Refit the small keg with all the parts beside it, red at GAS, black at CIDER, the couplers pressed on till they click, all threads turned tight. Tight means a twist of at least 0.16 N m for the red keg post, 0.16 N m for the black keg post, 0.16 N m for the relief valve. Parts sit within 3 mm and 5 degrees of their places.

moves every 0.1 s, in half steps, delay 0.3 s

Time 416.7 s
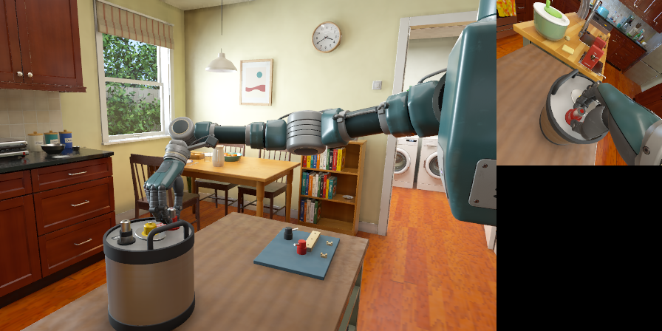C512 R456570433513599494452500412019t515530624i523564625m507563625r490540563l479539557e538518447

R504496498499588502500t501511497i499495499r500500497l500500498
R504498498499582502500t502513497i498494499m500493498l500501498
R503498495500580500500m500493497r500501497l500501498e530524509
R503498495500582500500t502512497l500501498e516556489
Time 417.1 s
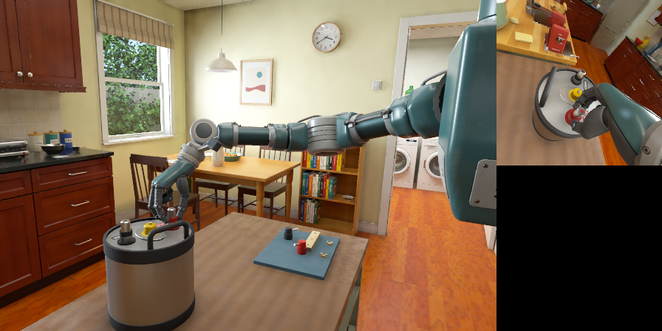C512 R457570433507599488411501454019t514530624i524564625m506563625r490540560l479540554e553521460

R502498497499580502500i499493498
R501498498500570500500t502511497i499494498r499501499
R499498497500548500500t501506499i500497499m500497499
R499498497t499500500i500501500m500501500r500500501l500500501
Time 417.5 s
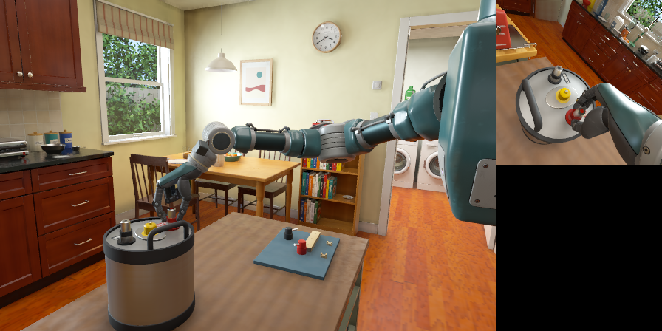C512 R457570433498599486401500512018t514530624i523564625m506563625r490541557l478541552e561526463

R501498498500488500500t501500500
R501498498501458498500t501499499i500503500m500502500
R498500499501436498500t501499500i500503500m500503500
R498500496500424500500t500498500i500503500m500503500
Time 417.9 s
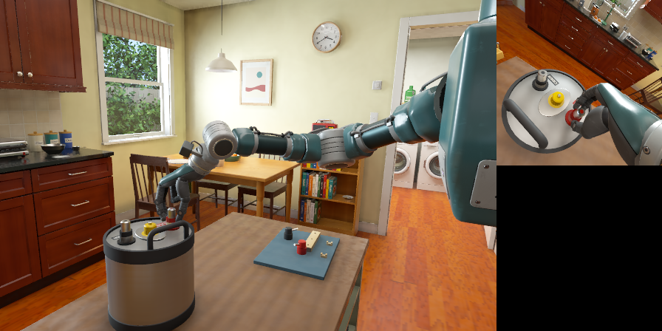C512 R457570433494599487407499538021t513528625i524564625m506564625r490542557l478541552e560529461

R499498497499420502500
R499498497499418502500r500499502l500499501
R499498497502416501500m500501500r500500503l501498503
R500498496502410501500r500499504l500499502
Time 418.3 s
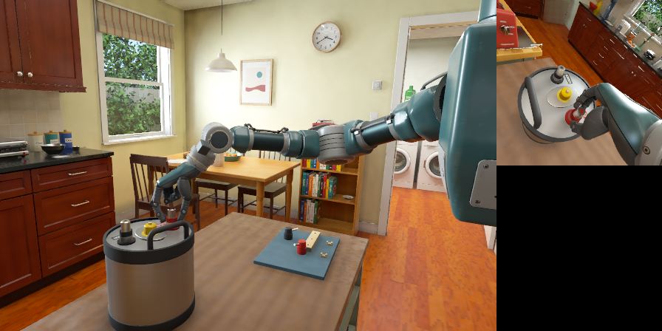C512 R457570433502599486401501490026t514527624i524568625m506567625r490541558l478541552e560527463

R499498494502408501500t501499500l500500502
R500500493500418500500l501499503
R501498494500434500500t501503500i500498500m501498500r500500505l501499505
R505500496502464501500t500505500i500496500m501496500
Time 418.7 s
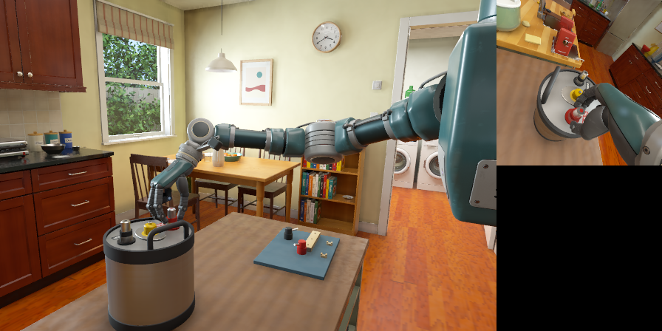C512 R457570434510599490427500432027t514526624i524568625m506568625r490540561l478540555e551525457

Rt500505500i500496500m500496500
R504500500t500500499i500495500m500495500
R501498498500500500500t500499500i500495500m500498500
Rt500504499i500499499m500498499
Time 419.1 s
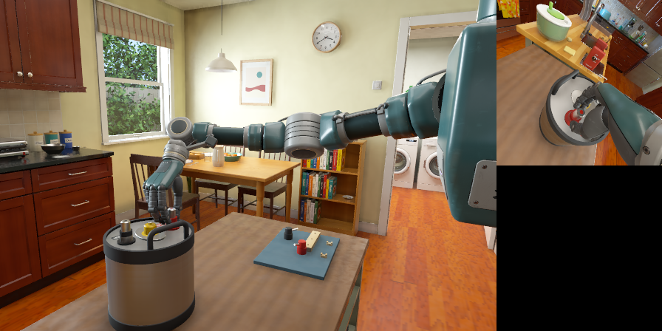C512 R456570433513599494458500409023t515527625i524566625m507565625r490540566l479539559e537520445

Rt501510498i499497499m500497498r500500498l500501498
R503500499500506500500t501512497i499497498m500496498r500500497l501500497
R504498498500526500500t501510498i499495499e527510529
R504496498500550500500r500500497l501500497
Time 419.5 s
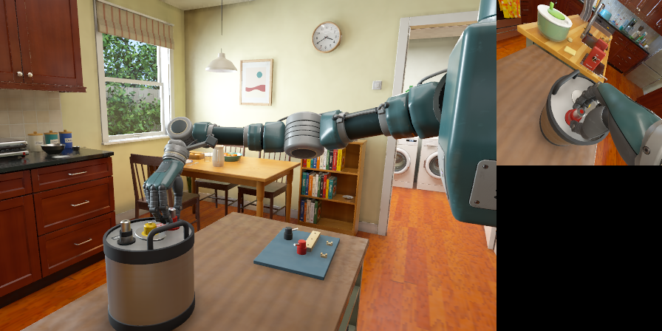C512 R456570433513599494458500409021t515528624i524564625m506564625r490540566l479539560e537519445

R504496498500570500500r500500497
R504496498500584500500i499494498m499495498l500500498
R504496498500588500500t501510497m499494498r499500497l500500498
R502498497499586502500t501513496i499493497m499493497l500500498
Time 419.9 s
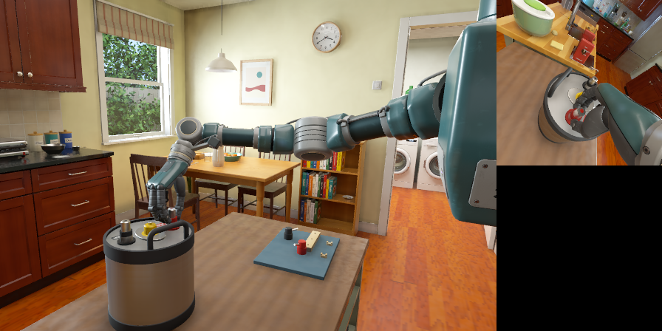C512 R457570433511599491436500423019t515530624i524564625m507564625r491540562l480539556e544522451

R502498497499584502500i499493498r500500497l500501498e536526513
R502496497498586499500m500494498l500501498e522540495
R502498497498580499500r500501498
R500496496500568500500t502511497m500495498
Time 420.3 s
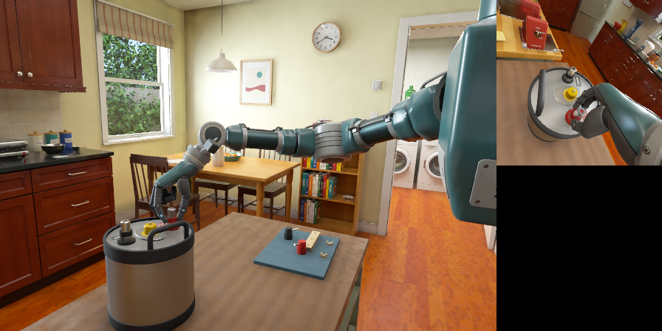C512 R457570433503599487403500476018t514530624i524564625m506563625r490540559l479539554e558526462

R499496497502544501500t501505499i499498499m500498499
Rt501500500i500501500m499500500r500499501l500500501
R499496497500488500500t501500500i500502500m500501500
R500498500500462500500t501499500i500502500m500502500
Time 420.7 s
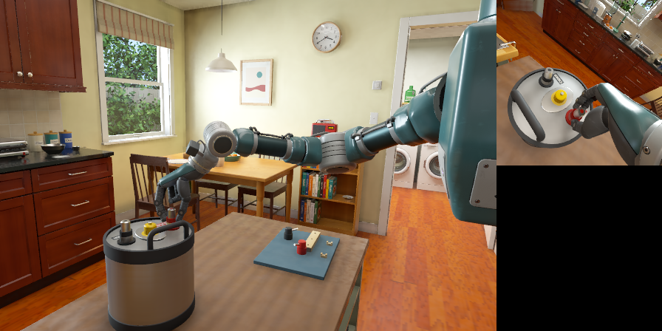C512 R457570433496599486405500530018t514530624i524563625m506564625r490541557l479540552e561532460

R500500500500442500500t501499500i500503500m500503500
R498500499500430500500t500497500i500504500m500504500
R499498497500430500500t499497499
R499498497502440501500
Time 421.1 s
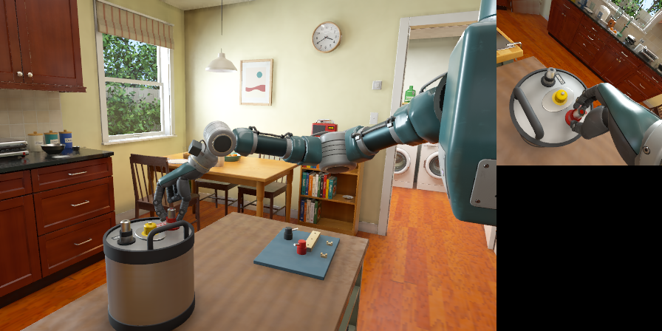C512 R457570433498599486401500515023t515528625i524565625m506565625r490540558l478540553e561532461

R500498496502462501500t500498500r500500503l501499502
R503500495500484500500m501501500l501498503
Rr500499503l500499505
Rt501500500i500501500r500501504l500500504
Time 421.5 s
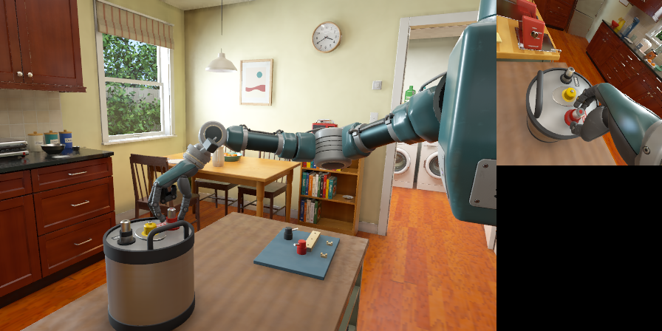C512 R456570433504599487405500468029t514525624i524569625m505568625r490540558l478540553e558529460

Rr500501504
Rl500500502
hold
Rr500500501
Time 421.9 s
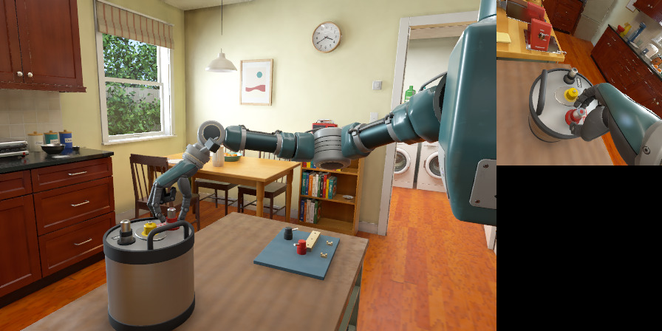C512 R457570433505599487406500465031t515524624i524569625m506569625r490540563l479539558e557529460

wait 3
R499498497
hold
R500498496
hold
hold
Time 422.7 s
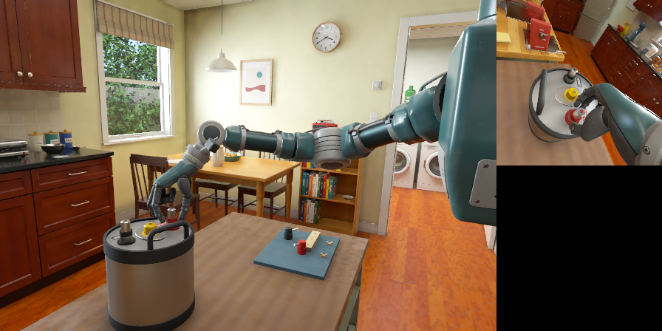C512 R457570433505599487406500465031t515524624i524570625m506569625r490540566l478539559e557529460

R502500497i500501500
R502502497t500504500i499499500m500498500
Rt500502500
Rt500504500i500496500m500496500
R502498497500502500500t500504500m500496500
Ri500496500m500496500
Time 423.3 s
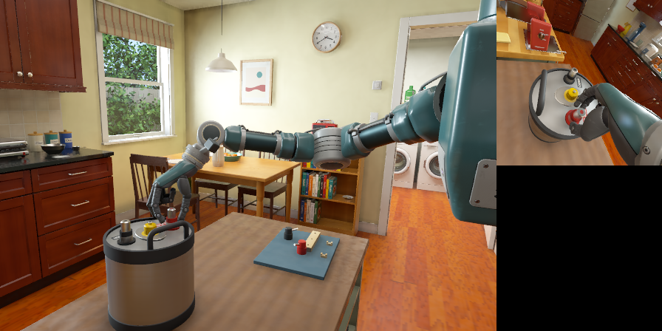C512 R457570433505599487406500465030t515525624i524570625m506569625r490540566l478539559e557529460

Rt500499500i500496500m500496500
Rm500501500
Ri500496500m500501500
Ri500496500
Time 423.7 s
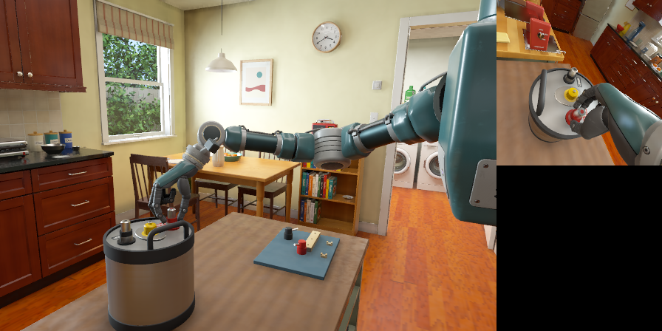C512 R457570433505599487406500466022t515528624i524566625m506565625r490540566l478539559e558529460

Rt500501500i500501500m500499500
R502498497500502500500t501509498i499498499m500496499r500500499l501500499
Rt501515496i499495498m500493497r500500497l501500497
R501500498502502501500i499493498
R501498498502504501500t501516496i499492498m499492497r500500497
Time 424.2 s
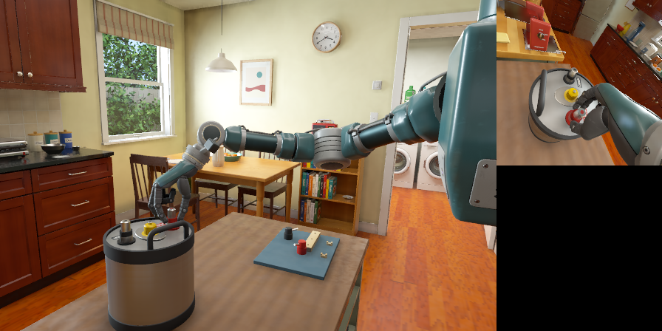C512 R457570433505599487406500466022t515527624i524563625m506565625r490540566l478539559e558529460

R502498497500508500500t502519494i498491497m499491497r500500497l501500497
R501498498500512500500t502521493i498490497m499490496
R501498498500516500500t502522492i498488496m500489495r500500497
R501498498500518500500t502523492m500488495r499500497l500500498
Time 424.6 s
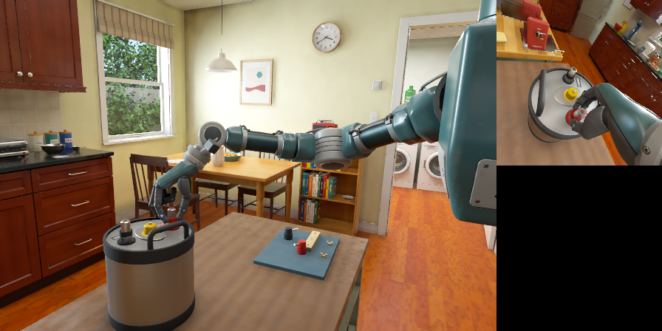C512 R457570433504599487405500469018t515530624i524563625m506564625r491540562l479539556e558529460

R501498498500520500500t503524491i498487496
R501498498500520500500t503525491m499487495r499501498l500501498
R501498498500520500500
R501498498500518500500t504527489i498486495m499486494r500501499l500501499
